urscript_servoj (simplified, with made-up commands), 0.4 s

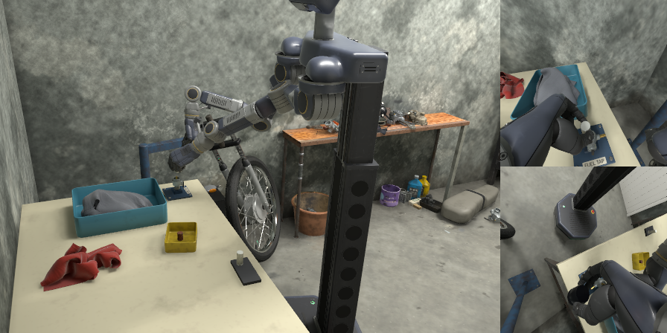R joints 61 42 -54 81 49 -103 -139, 476 -383 927, 50 -22 -84, -55 67 -50, 28, tips 16 25 124, 24 68 125, 6 68 124, -10 43 56, -22 42 51. L joints -78 76 120 48 36 18 -80, 512 -251 899, 20 -47 -86, -92 -40 0, 6, tips 17 -32 124, 15 -61 125, 7 -45 62, -10 -43 56, -22 -41 51. Torso joints 672. Base. Camera 401 1377 1602, -10 -91 -39, -99 10 3
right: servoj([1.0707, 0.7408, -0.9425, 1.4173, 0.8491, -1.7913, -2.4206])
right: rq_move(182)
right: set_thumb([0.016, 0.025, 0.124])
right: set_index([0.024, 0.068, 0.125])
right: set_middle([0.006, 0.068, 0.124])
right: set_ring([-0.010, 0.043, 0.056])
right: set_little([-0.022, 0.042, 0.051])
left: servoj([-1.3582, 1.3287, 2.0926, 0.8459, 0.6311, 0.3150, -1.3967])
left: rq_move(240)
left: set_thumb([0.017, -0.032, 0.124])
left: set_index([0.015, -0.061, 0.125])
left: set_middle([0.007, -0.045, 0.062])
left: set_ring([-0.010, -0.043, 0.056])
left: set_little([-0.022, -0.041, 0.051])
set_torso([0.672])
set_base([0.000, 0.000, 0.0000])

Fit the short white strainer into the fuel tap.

right: servoj([1.0716, 0.7404, -0.9423, 1.4183, 0.8494, -1.7920, -2.4209])
right: rq_move(221)
right: set_thumb([0.018, 0.051, 0.115])
right: set_index([0.022, 0.055, 0.121])
right: set_middle([0.006, 0.056, 0.119])
right: set_ring([-0.011, 0.042, 0.056])
left: servoj([-1.3193, 1.2971, 2.1130, 0.7936, 0.6212, 0.2623, -1.4346])
left: rq_move(255)
left: set_thumb([0.016, -0.037, 0.122])
left: set_index([0.016, -0.056, 0.123])
left: set_little([-0.021, -0.041, 0.052])
set_base([0.000, 0.000, 0.0001])
